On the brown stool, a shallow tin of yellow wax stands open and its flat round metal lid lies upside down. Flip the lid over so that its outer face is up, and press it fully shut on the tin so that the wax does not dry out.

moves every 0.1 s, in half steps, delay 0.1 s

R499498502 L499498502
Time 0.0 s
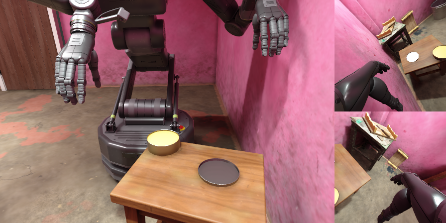C524 R449543383500600500491500400096t515488623i521606624m504606625r487607622l472604602e378467425 L567527417500600500509500600096t515512623i521394624m504394625r487393622l472396602e578511511

Lt500501499i500498499
Lt500508497i500491496m500495498r500498499
Lt499515492i500484491m500490494r500492495l499495497
Lt501520487i500479485m500482487r500485490l499489492
Lt501517487i500484488m500482486r500483488l498483485
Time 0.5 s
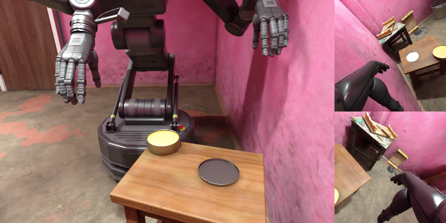C524 R449543383500600500491500400096t515488623i521606624m504606625r487607622l472604602e379467425 L567527417500600500509500600096t515520620i521388622m504389623r487390620l472394602e578511511

Lt500510491i500490490l499487488
Li500495494m500493494r500492494
Lt499501498m500497498r500494495l500496495
Lt500500499i500499499l499497496
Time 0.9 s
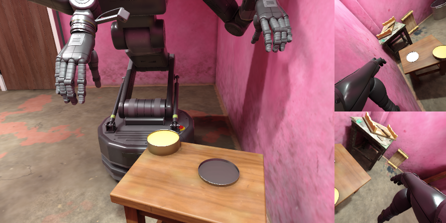C524 R449543384500600500491500400096t515488623i521606624m504606625r487607622l472604602e379467425 L567527417500600500509500600096t515536607i521371608m504371609r487373608l470378588e578511511

Rt500499499i500502499
Rt500492497i500509496m500505498r500503499
Rt498485492i500517490m500514492r500510495l499505497
Rt499480487i500522485m500518487r500514491l499511492
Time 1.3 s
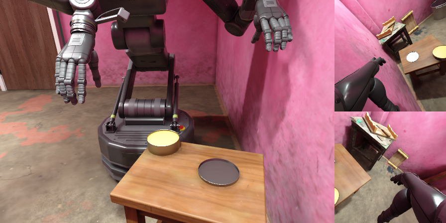C524 R449543384500600500491500400096t515486622i521607624m504607625r487607621l472604602e379467425 L567527417500600500509500600096t515536606i521370607m504369608r487369604l470377586e578511511

Rt499484487i500517487m500517486r500519485l498517485
Ri500511490m500511490l499513488
Rt501496495i500504495m500506495
Rr500504497l499505495
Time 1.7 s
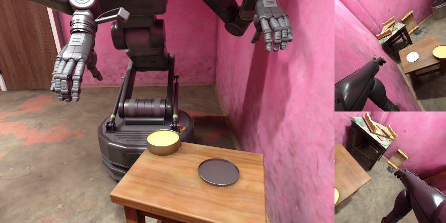C524 R449543383500600500491500400096t514465608i521629609m504628610r487627607l470620590e379467425 L567527417500600500509500600096t515536606i521370607m504369608r487369604l470377586e578511511

Rt501500500i500498501r500501500l500502498 Li500501501m500501501r500501501l500500499
Rt500506506i500490508m500494506r500494505l502495505 L489502490t500494506i500507506m500506506r500506506l502506507
Rt500512510i500487510m500489510r500488510l502490510 L475512470t500488510i500512510m500512510r500512510l502511511
Rt500512509i500488509m500488510r500488510 L459524448498500499500i500513510m500513510r500513510l501510509
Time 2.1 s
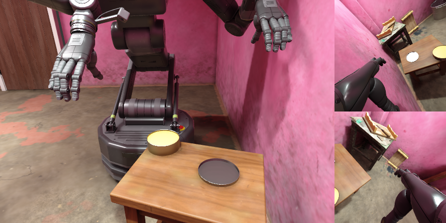C524 R449543384500600500491500400096t515465608i521627610m504629609r487629606l470622587e379467425 L567527417500600500509500600096t515535608i521372609m504371610r487371606l471380589e578511510

Rt500509506i500494504m500494504r500495504l500496503 L448536434t500491506m500512508r500512508l500505504
Rt500503502i500499500m500499500r500496502l500499501 L441544426t500494503i500507504m500506503r500506504l500502502
Rt500503501i500495502m500496501 L441550426497498501500t500496502m500503502r500503502e480528428
Rt500494496i500500501m500497502 L443554427t500497502i500501500e467536432
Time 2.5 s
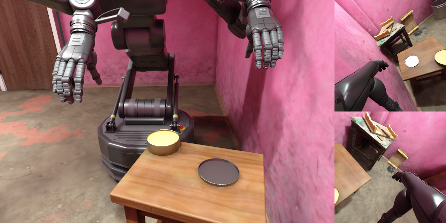C524 R449543383500600500491500400096t515478618i521615618m504619618r487618615l472614595e379467425 L557535404500600500509500600096t515522617i521385619m504386621r487385617l472389597e579513499

Rt500498499 L442558429t500496502i500506503m500504502e457540434
Rt500505502i500499500 L444560429t500505497i500500501m500501500
Rt501521507i500489503m500495501 L444564432t500499500i500499500
Rt501500500i500501499m501500500 L448568434496500500500t500499500i500498499
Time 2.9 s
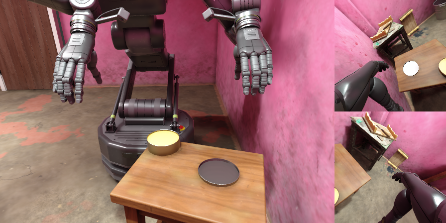C524 R449543383500600500491500400096t515477617i521615619m504616620r487616616l472614596e379467425 L546547389500600500508500600096t515519619i521390622m504389622r487386618l472390598e571520485

Rt500495498m500501500 L449572437
L452576440
L454580444
L461586449497498501500t500501500
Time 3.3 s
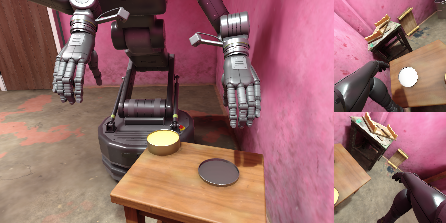C524 R449543383500600500491500400096t515480618i521615619m504615620r487616616l472614596e379467425 L536561376500600499508502600096t515518619i521388621m504388622r487386618l472390598e560526475

L464590455
L471586468
L483572480498500499500
L491552491
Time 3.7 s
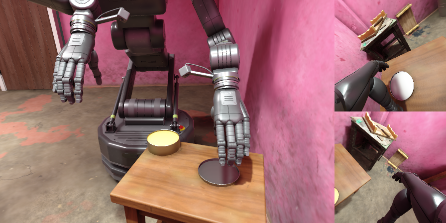C524 R449543383500600500491500400096t515479618i521615618m504615620r487616616l472614596e379467425 L529579366499600498507502600096t515519619i521388621m504387622r487386618l472390598e550529468

L496534498
L497518501
hold
hold
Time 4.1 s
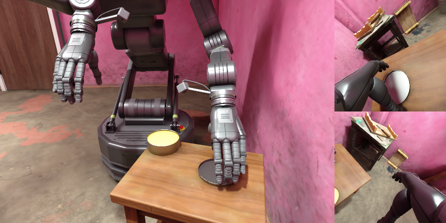C524 R449543384500600500491500400096t515479618i521615618m504615620r487616616l472614596e379467425 L528588365500600498507502600096t515519619i521388621m504387622r487386618l472390598e547530467

hold
hold
hold
R499496502 L499494502
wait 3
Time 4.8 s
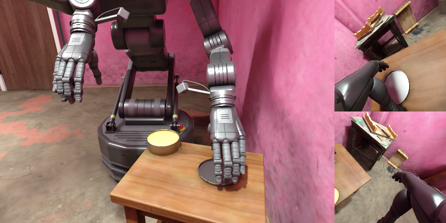C524 R449542384500600500491500400096t515479618i521615618m504615620r487616616l472614596e378467425 L528587365500600497507503600096t515519619i521388621m504387622r487386618l472390598e547530467

L499498502
L500506500
L500516500498500499500
L499520502
L499520502
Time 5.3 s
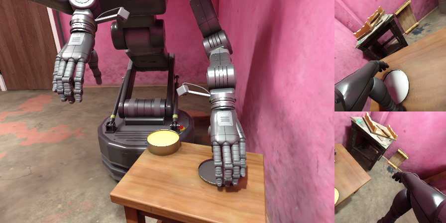C524 R449542384500600500491500400096t515479618i521615618m504615620r487616616l472614596e378467425 L528590365500600497507503600096t515519619i521388621m504387622r487386618l472390598e546530467

L499516502
L500510500
L500506500
L500504500
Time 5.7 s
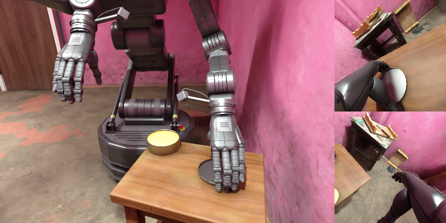C524 R449542384500600500491500400096t515479618i521615618m504615620r487616616l472614596e378467425 L528593365500600497507503600096t515519619i521388621m504387622r487386618l472390598e545531467

R499498502 L499504502t500499500
hold
Lt500498501
hold
Li500501501r500501501l500502501
Lt500493504i500507504m500505504r500507504l500508505
L500502504500498500500t500488505i500509504m500511504r500512503l500509506
